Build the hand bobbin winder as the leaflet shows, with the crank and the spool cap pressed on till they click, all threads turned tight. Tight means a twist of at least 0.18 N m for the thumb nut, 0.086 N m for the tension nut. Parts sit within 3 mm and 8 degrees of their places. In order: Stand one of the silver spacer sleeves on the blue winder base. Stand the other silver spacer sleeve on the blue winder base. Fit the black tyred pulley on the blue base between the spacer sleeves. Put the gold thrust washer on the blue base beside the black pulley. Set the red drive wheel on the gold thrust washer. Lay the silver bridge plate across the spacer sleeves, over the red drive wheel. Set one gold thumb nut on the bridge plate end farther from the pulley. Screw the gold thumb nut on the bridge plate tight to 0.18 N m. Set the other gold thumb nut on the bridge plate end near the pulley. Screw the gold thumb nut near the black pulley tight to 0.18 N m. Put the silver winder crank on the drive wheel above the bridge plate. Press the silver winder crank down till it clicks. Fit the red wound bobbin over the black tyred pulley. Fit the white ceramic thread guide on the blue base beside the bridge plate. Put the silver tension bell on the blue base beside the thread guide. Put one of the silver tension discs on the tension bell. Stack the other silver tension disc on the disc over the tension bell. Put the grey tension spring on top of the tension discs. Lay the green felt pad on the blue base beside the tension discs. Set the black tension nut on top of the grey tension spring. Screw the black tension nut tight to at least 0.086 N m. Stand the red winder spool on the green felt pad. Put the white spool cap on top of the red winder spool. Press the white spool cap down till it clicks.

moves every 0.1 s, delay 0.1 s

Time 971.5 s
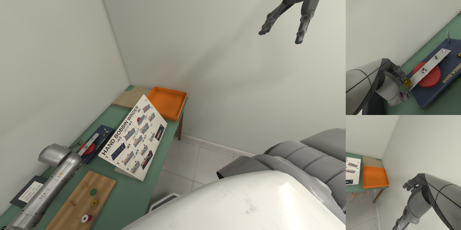C548 R598527371500600500455500589104t509490633i525612635m507613635r489613631e645537296 L363664313500600500589500454031t515471634i526420636m507426635r489457571e382618212

L507500512t500501500i499510499
L503500513t500501500i499509498
L495500512i499506499m500506499
L489499508i500499500m500506499
L485499502i500497501
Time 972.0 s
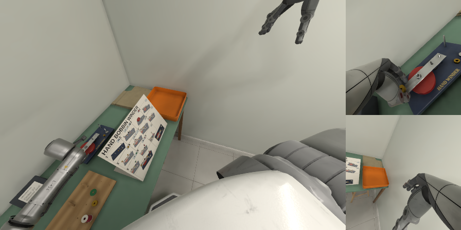C548 R598527371500600500455500589104t509490633i525612635m507613635r489613631e645537296 L362665319500600500589500453027t515472634i525430635m507427635r489457571e383618217

L486499495m500499500e493494497
L489499490m500499500
L491500486t501494499m500499500
L494500485t502491499
L501500486t502489499
